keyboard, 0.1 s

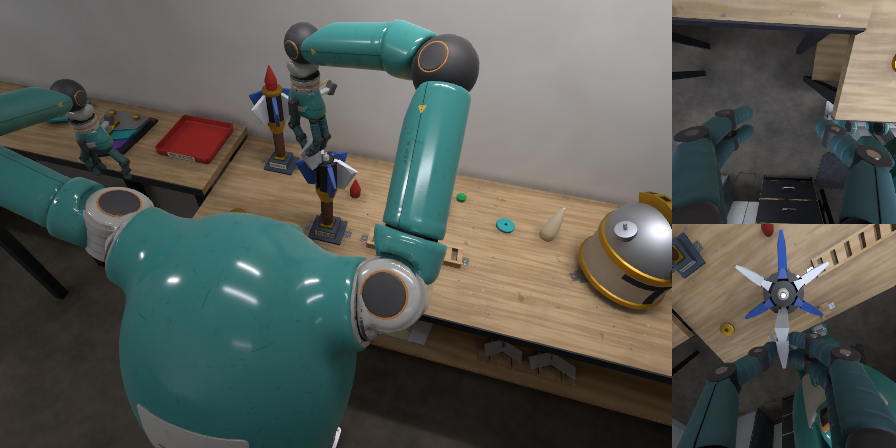R -62 594 730, -1 100 -3, 75 -1 -67, 8, tips 0 -14 146, 12 12 146, -12 12 147. L -607 751 816, 0 100 1, 96 0 -28, 68, tips 0 43 146, 12 -42 147, -12 -42 147. Base. Camera 948, 0 77 64, 100 0 0

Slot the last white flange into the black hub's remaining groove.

R> f3 x3 L> x1
